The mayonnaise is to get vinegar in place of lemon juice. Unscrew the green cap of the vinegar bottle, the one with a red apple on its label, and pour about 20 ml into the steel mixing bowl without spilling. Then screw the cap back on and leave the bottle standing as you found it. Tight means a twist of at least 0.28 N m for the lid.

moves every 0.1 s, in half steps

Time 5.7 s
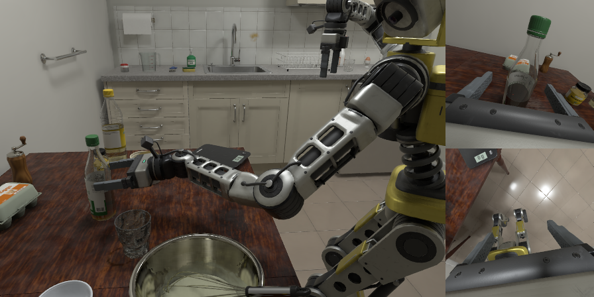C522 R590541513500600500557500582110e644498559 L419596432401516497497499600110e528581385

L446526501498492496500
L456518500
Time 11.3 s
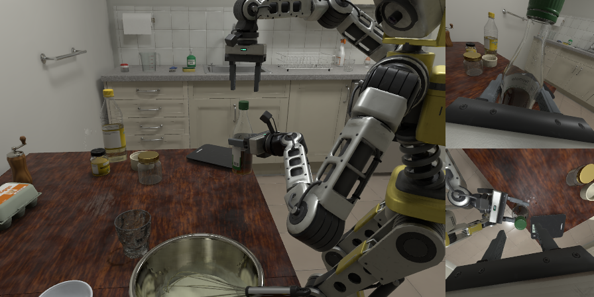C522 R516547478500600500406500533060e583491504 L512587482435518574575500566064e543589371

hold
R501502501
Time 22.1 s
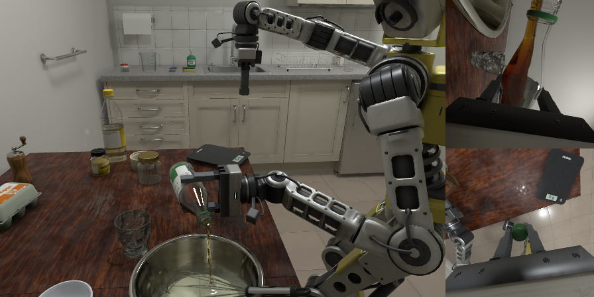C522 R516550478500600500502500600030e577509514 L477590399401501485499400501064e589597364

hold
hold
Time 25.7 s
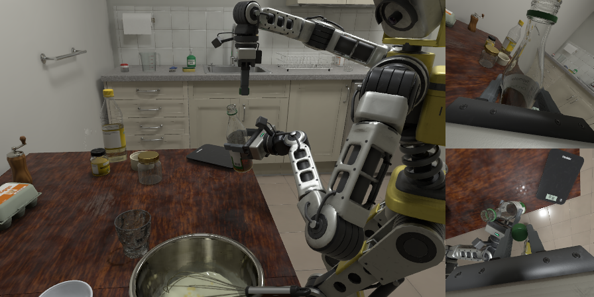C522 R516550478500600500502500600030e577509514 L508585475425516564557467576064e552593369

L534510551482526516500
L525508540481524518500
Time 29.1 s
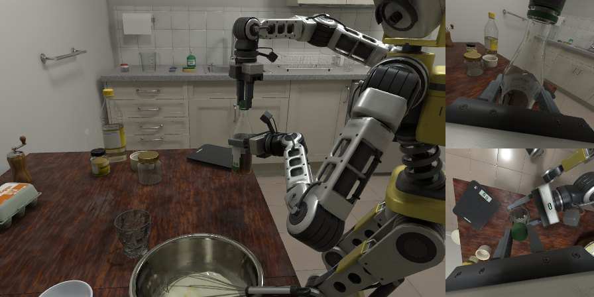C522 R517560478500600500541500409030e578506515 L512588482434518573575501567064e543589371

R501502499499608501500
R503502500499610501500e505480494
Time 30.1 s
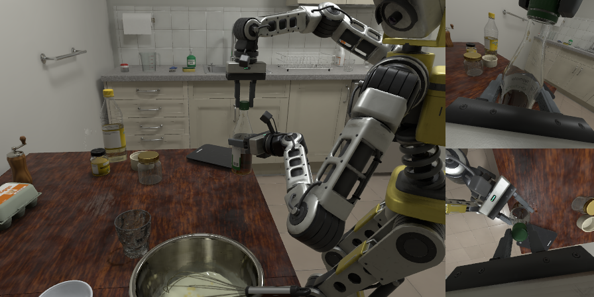C522 R517560478500600500400500499030e581498510 L512587482434517573575500567064e543589371

R503500500500574500500e505484489
R501502501499552499500
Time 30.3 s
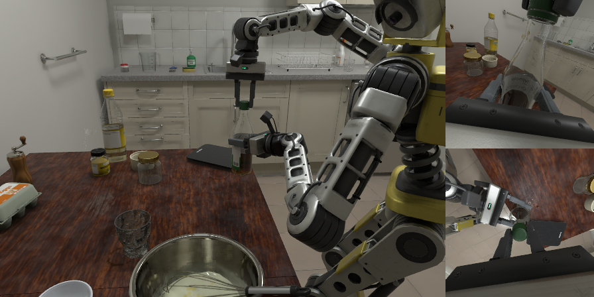C522 R517560478500600500403500524030e581496509 L512587482434517574575500567064e543589371

R501500499499534499500
R500500500500518500500
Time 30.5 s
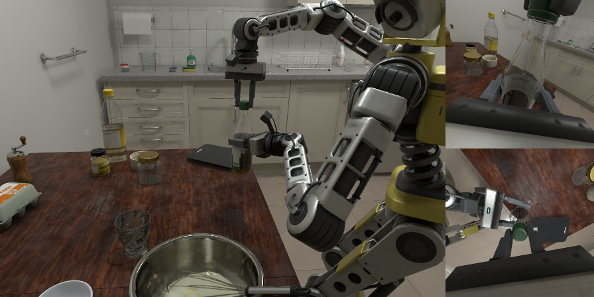C522 R517560478500600500406500534030e582496509 L512587482434517573575500567064e543589371

hold
hold
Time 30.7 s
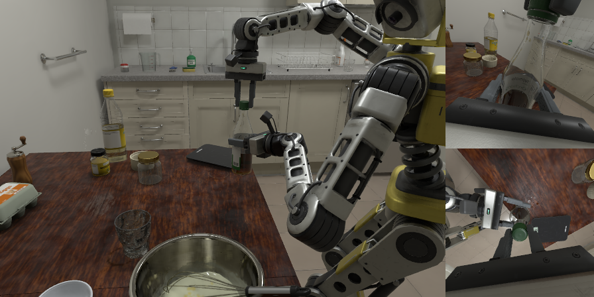C522 R517560478500600500406499534030e582496508 L512587482435517574575500566064e543589371

hold
hold
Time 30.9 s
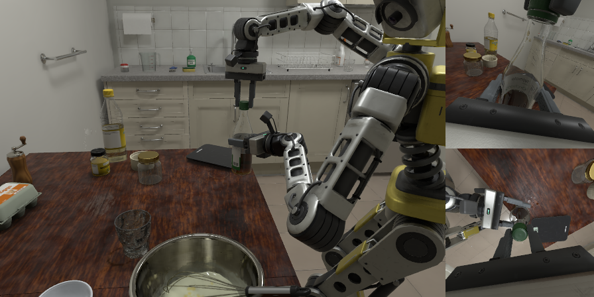C522 R517560478500600500406499534030e582496508 L512587482435517574575500566064e543589371

hold
hold
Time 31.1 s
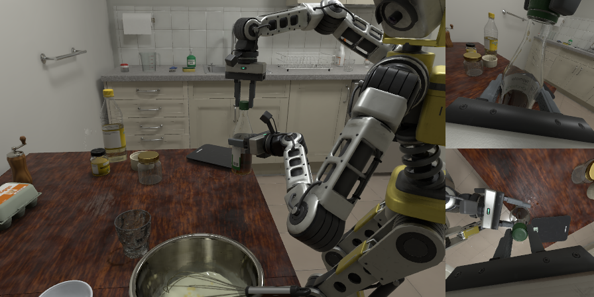C522 R517560478500600500406499534030e582496508 L512587482434517574575500566064e543589371

R503500500499514499500
R503500500499528499500
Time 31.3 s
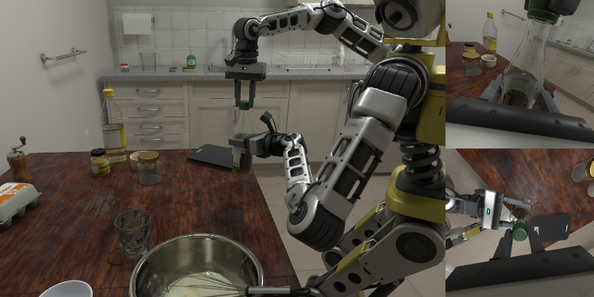C522 R517560478500600500407500538030e582496508 L513588483436517575576500565064e543589370

R501500499500532500500
R499500499500532500500
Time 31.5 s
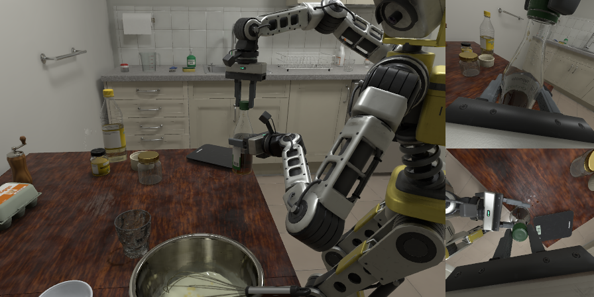C522 R517560478500600500411500545031e582495508 L513587483438517577578500563064e542587369

R500500500500526500500
hold
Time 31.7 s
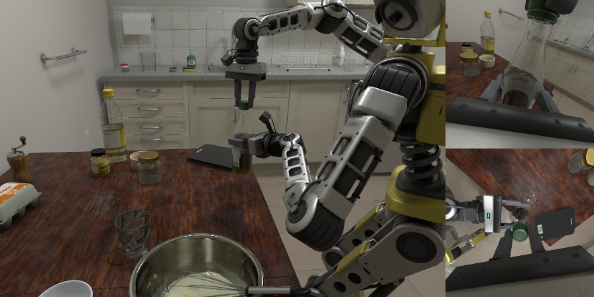C522 R517560478499600500414499550031e582495508 L513587483437517576577501564064e542587369

hold
hold
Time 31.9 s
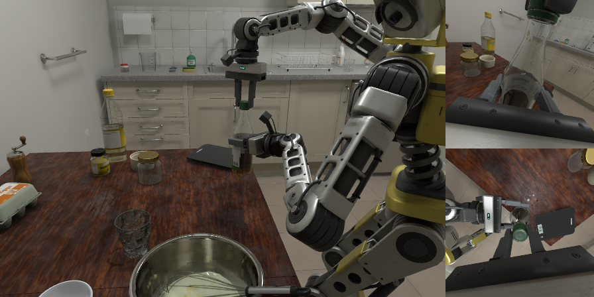C522 R517560478499600500414499550030e582495508 L513587483437517576577500564064e543588370

hold
hold
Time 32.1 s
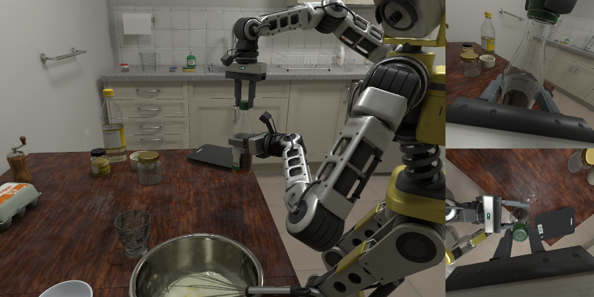C522 R517560478499600500414499550030e582495508 L513587483437517576577500564064e543588370

hold
hold
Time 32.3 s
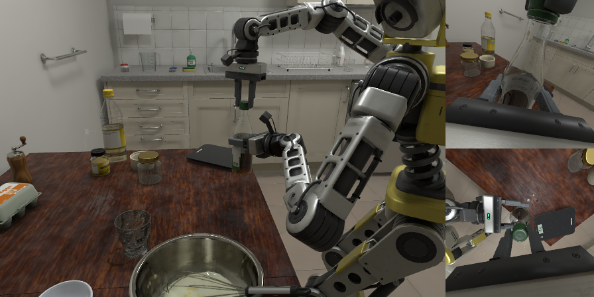C522 R517560478499600500414499550030e582495508 L513587483437517576577500564064e543588370

hold
hold
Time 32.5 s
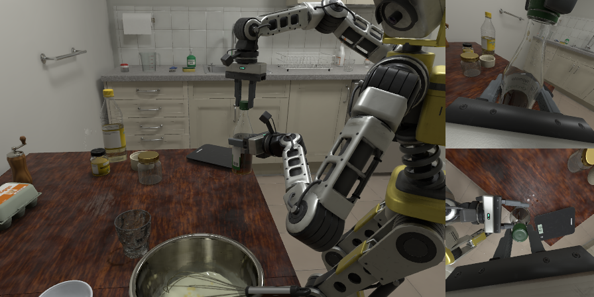C522 R517560478499600500414499550030e582495508 L513587483437517576577500564064e543588370

hold
hold
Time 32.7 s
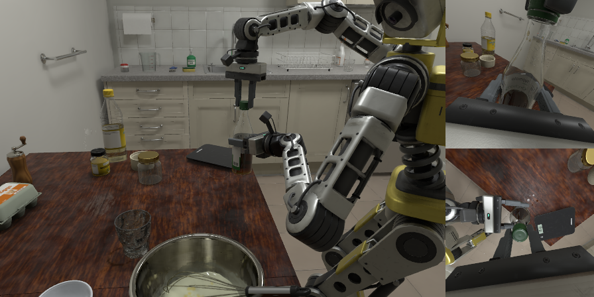C522 R517560478499600500414499550030e582495508 L513587483437517576577500564064e543588370

hold
hold
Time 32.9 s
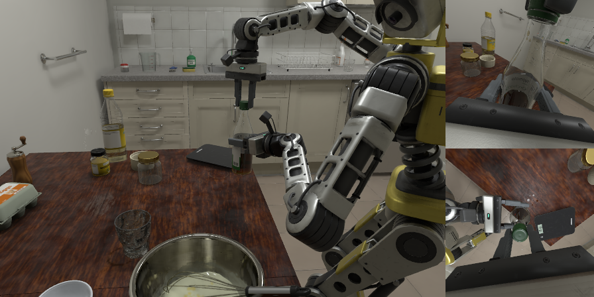C522 R517560478499600500414499550030e582495508 L513587483437517576577500564064e543588370

hold
hold
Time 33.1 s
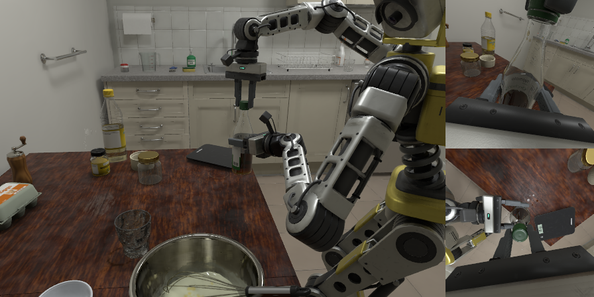C522 R517560478499600500414499550030e582495508 L513587483437517576577500564064e543588370

hold
hold
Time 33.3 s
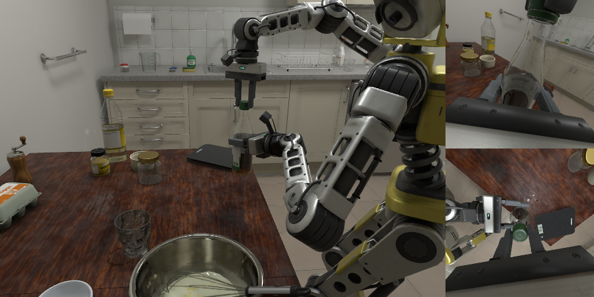C522 R517560478499600500414500550030e582495508 L513587483437517576577500564064e543588370

hold
R501500501500508500529
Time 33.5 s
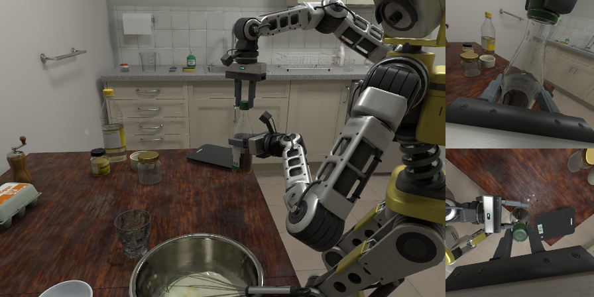C522 R517560478499600500414499550030e582495508 L513587483437517576577500564064e543588370

hold
hold
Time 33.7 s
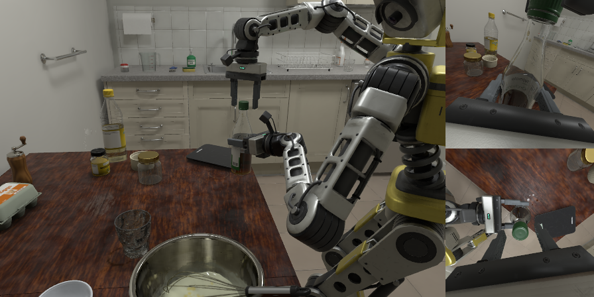C522 R517560478499600500415500552059e582495508 L512587482434517573574500567064e543589370

R500500500
R500492500
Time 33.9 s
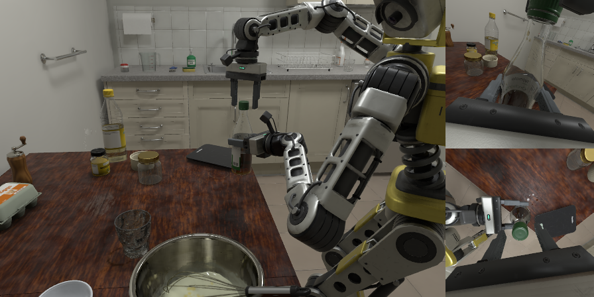C522 R517560478499600500415500553059e582495508 L512587482434517573574500567064e543589371

R503474500
R509452503
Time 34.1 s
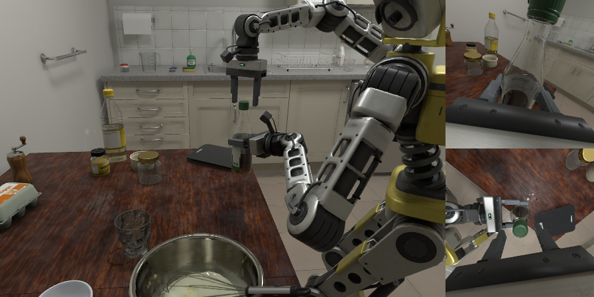C522 R517557478500600500415500553059e583494508 L512587482434517573574500567064e544589371

R517434508
R530432518 L493498496500498500500
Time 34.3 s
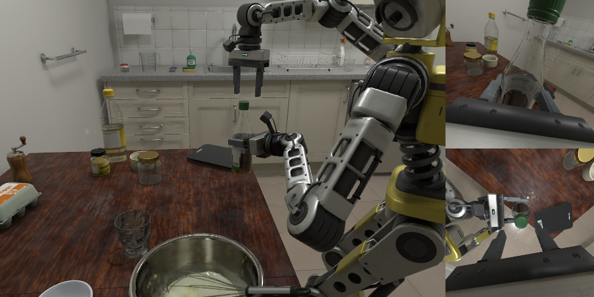C522 R519549480499600500415499553059e585491508 L512587482434517573574500567064e543589371

R543440524 L479498491500494500500
R549456527 L454498479500490500500
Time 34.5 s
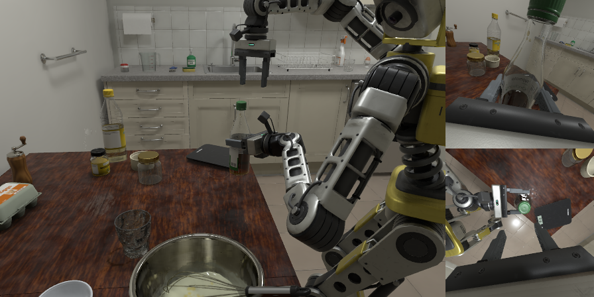C522 R524543482499600500415499553059e589486511 L509587481432517571573500569064e543589371

R546472527 L428498465500482500500
R536484520 L407498456500476500500
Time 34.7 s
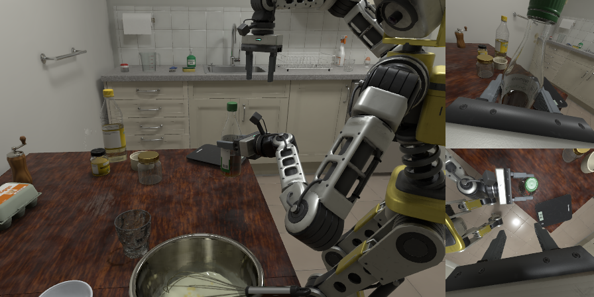C522 R529541485499600500415499553059e594483515 L500587477427518566567499574064e542587369

R524492512 L400498452499474501500
R513498507 L397498449499474501500
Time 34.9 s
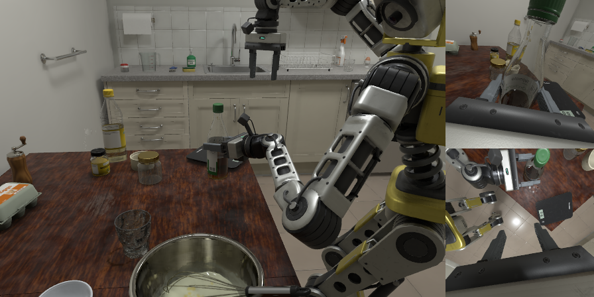C522 R531540486499600500415499553059e596481517 L489587472421518559560500580064e540585368

R506500503 L397498449500474500500
L397498449500474500500
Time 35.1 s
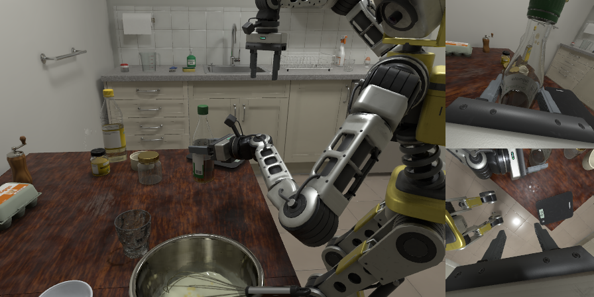C522 R531540486499600500415499553059e597481518 L478587466416518551552500585064e538583367

L400498449500474500500
L400498449500474500500
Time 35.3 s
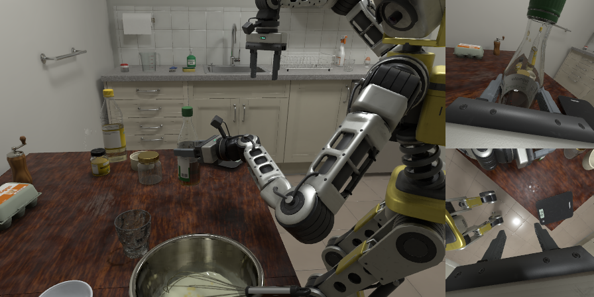C522 R531540486499600500415500553059e597481518 L467587461411518543544500590064e537582368

L400498449500474500500
L400498449501474501500
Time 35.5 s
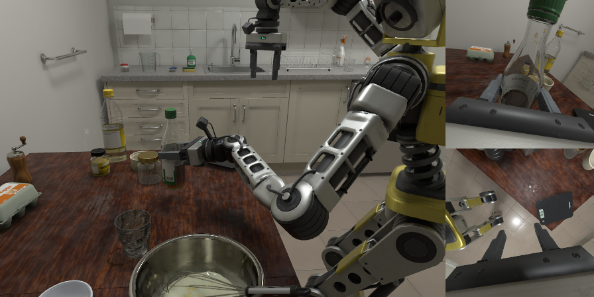C522 R531540486499600500415500553059e597481518 L456588455408518534535500594064e535581369

L400498449500474500500
L401498450500474500500
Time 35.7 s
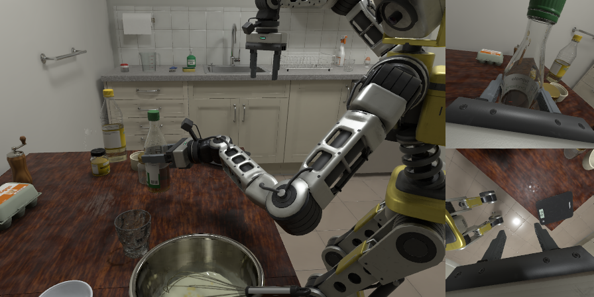C522 R531540486499600500415500553059e597481518 L445588450405517525525500597064e533581372

L401496450500474500500
L401498450500474500500
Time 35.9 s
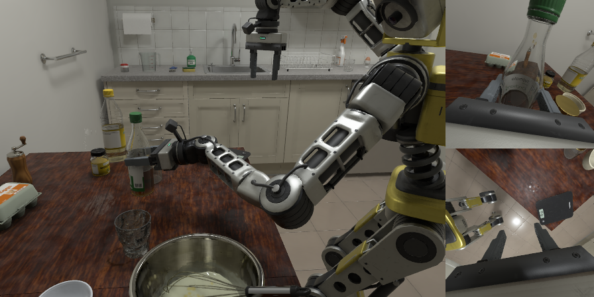C522 R531540486499600500415500553059e597481518 L434588444403517515516500599064e530580376

L404498450500474500500
L412506456500478500500
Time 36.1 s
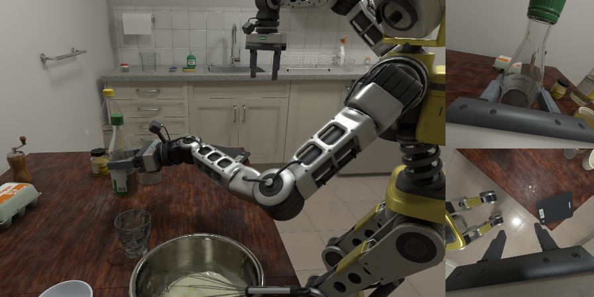C522 R531540486499600500415500553059e597481518 L424588439402517506506499600064e527579381

L424516461499480501500
L440526471500484500500
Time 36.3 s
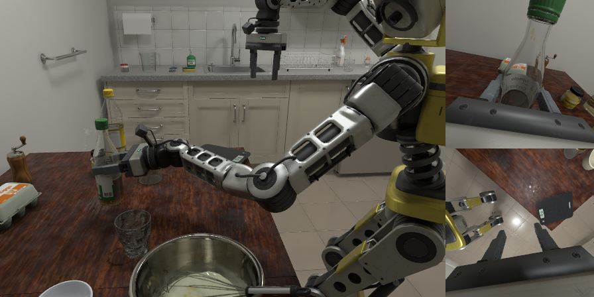C522 R531540486499600500415500553059e597481518 L416590435401517499499500600064e525578386

L458534480500488500500
L476536488
